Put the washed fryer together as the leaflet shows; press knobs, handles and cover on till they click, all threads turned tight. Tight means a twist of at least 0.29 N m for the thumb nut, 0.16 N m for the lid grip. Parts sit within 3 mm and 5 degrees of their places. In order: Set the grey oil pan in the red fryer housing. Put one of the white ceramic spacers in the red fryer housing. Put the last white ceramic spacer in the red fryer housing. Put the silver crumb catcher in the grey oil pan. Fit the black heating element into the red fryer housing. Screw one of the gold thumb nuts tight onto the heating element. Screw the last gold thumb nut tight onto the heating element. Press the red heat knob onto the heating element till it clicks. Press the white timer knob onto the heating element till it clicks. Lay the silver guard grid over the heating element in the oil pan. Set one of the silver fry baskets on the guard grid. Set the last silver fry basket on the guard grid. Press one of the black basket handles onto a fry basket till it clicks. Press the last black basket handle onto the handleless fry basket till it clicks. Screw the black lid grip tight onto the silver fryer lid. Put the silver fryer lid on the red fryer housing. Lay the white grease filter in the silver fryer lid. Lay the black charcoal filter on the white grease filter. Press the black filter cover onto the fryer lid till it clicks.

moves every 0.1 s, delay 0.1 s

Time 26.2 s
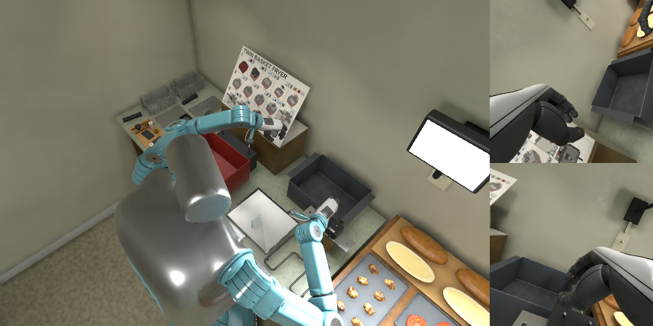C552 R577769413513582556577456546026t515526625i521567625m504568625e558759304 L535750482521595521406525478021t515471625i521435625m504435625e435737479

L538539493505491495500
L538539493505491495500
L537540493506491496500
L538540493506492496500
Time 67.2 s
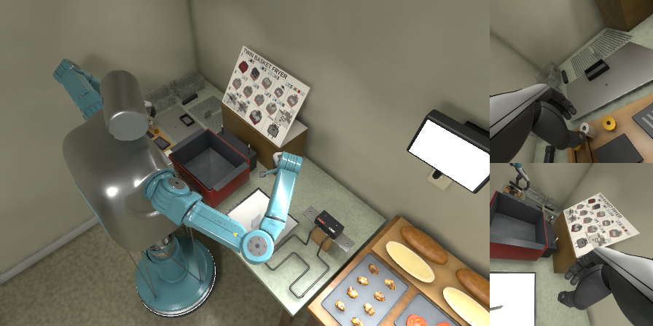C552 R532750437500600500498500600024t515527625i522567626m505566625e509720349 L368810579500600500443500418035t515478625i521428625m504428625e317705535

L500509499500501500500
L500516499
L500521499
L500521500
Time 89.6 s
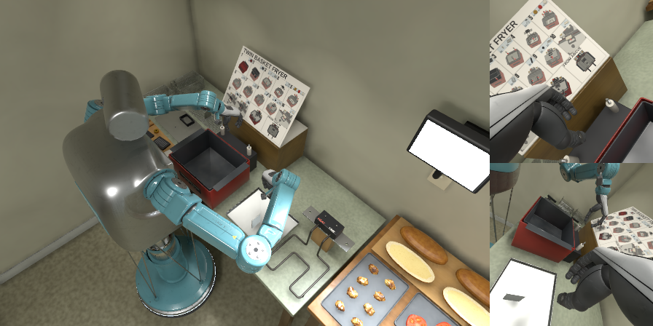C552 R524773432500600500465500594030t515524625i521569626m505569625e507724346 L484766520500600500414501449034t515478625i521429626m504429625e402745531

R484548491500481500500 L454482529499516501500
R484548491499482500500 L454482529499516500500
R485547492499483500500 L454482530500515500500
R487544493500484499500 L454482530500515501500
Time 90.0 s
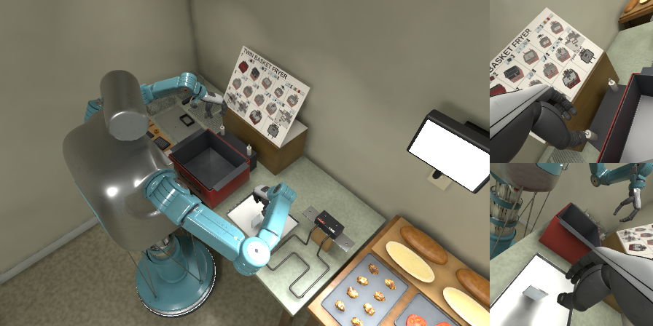C552 R517794429499600500441500581030t515524625i521569626m505569625e505731347 L465758532501600500405501470034t515478625i521429626m504429625e381741542

R492528495500490499500 L454482529500516501500
R497510498 L454483529500516501500
L454486530500515500500
L453490530499515500500
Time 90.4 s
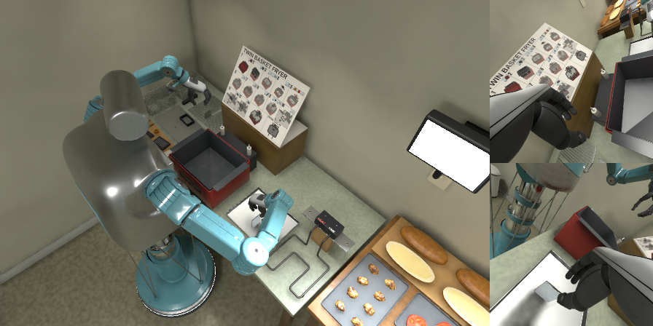C552 R514804427500600500432500573030t515524625i521569626m505569625e504737350 L446751544500600501400500492034t515478625i521429626m504429625e359734547

L453496530499516500500
L457500528500515501500
L473502517500509501500
L490501506500504500500
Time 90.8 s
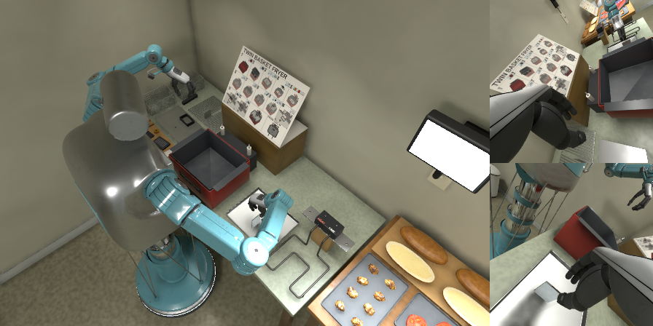C552 R514804427500600500432500574030t515524625i521569626m505569625e504737350 L427749556500600500401500513034t515478625i521429626m504429625e340727545

hold
L501500500
R500501500
R500505500
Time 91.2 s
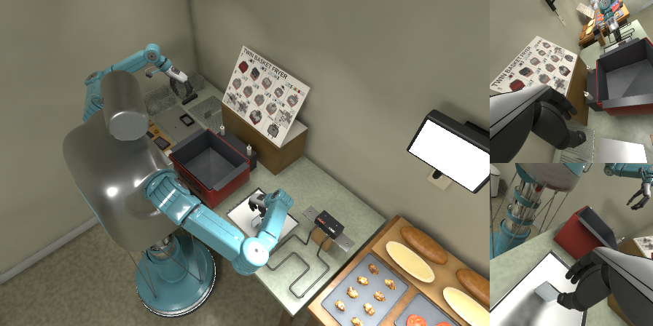C552 R514804427500600500432500574030t515524625i521569626m505569625e504737350 L426749557501600500401501515034t515478625i521429626m504429625e338726545

R500512500500499501500
R500520501
R500526501
R500526500
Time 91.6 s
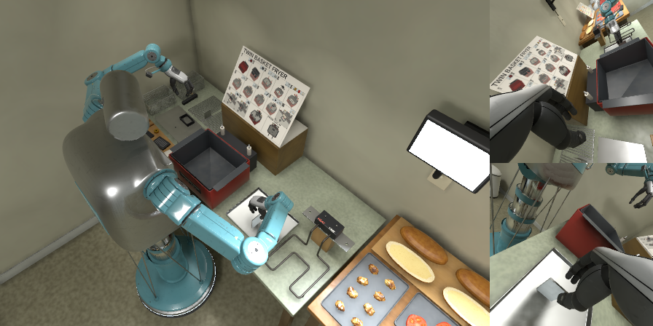C552 R514810427499600500432499573030t515524625i521569626m505569625e504740351 L426749557500600500401500515034t515478625i521429626m504429625e339726545

R500522500e499507505
R500512500
R500504500
hold
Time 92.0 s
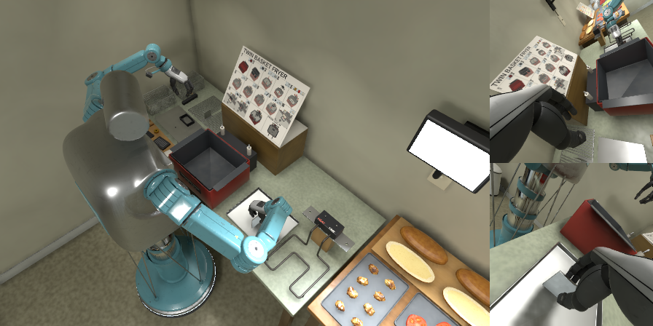C552 R514817427499600500432500573030t515524625i521569626m505569625e503743354 L426749557500600500401500515034t515478625i521429626m504429625e339727545

R500500500
Rt500505500i500496500m500497500
Rt500507500i500493500m500495500
Rt500507500m500495500
Rt500506500i500493500m500495500
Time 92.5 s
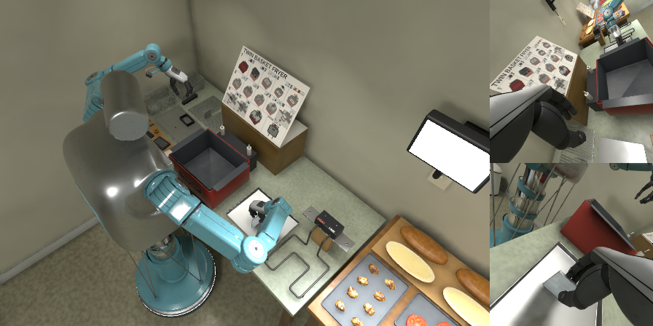C552 R514817427499600500432500573021t515529625i521564626m505566626e503743354 L426749557500600500401500515034t515478625i521429626m504429625e339727545

Rt500506500i500493500m500495500
Rt500506500i500493500m500495500
Rt500506500i500493500m500495500
Rt500506499i500493499m500494499
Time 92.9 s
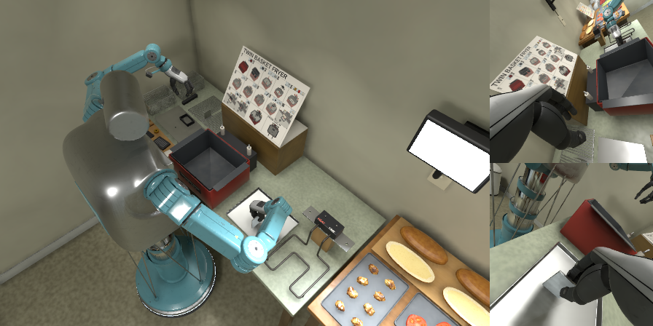C552 R514817427499600500432500573007t515536625i521556626m505560626e503743354 L426749557500600500401500515034t515478625i521429626m504429625e339727545

Rt500506499m500494499
Rt500501500i500497499m500495500
Rm500496500
Rt502521492i499485494m500495497
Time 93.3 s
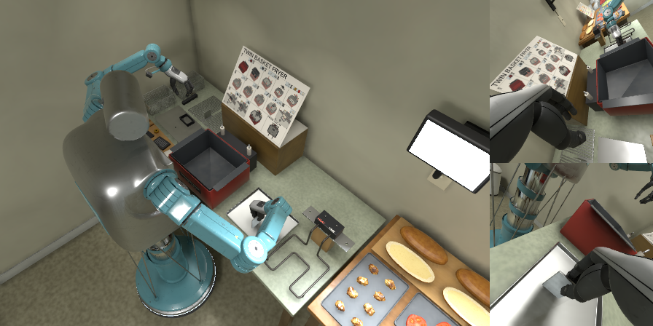C552 R514817427499600500432500573001t515538625i521554626m505554626e503743354 L426749557500600500401500515034t515478625i521429626m504429625e339727545

Rt505539478i498473486m500490493
Rt509551464i496465478m501485490
hold
R500498501t509548466i496465477
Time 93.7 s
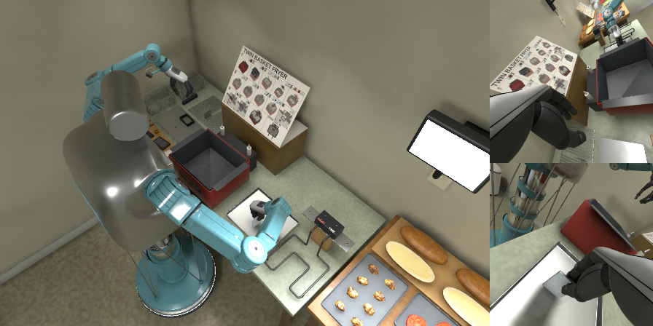C552 R514817427499600500432500573000t515541624i521552626m503553624e503743354 L426749557500600500401500515034t515478625i521429626m504429625e339727545

R500496501
R500490500
R500483500
R500478500
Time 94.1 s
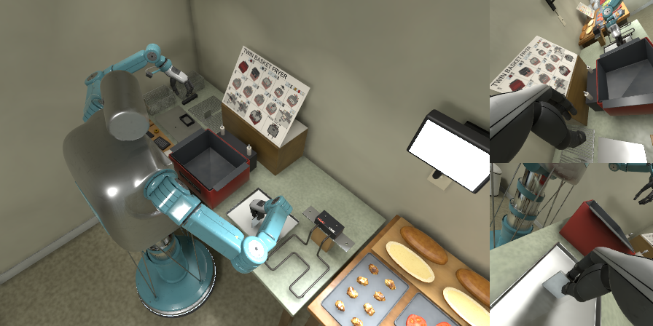C552 R514815427499600500432500573000t515541624i521552626m502553624e504743353 L426749557500600500401500515034t515478625i521429626m504429625e339727545

R500475500
R500483500
R500493500
Rt508548466m504484490
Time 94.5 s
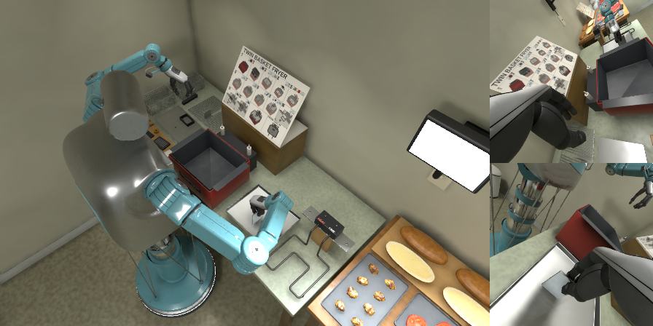C552 R514807427499600500432500573000t515541624i521552626m501553624e504739351 L426749557500600500401500515034t515478625i521429626m504429625e339727545

hold
hold
R499495501
R499490501
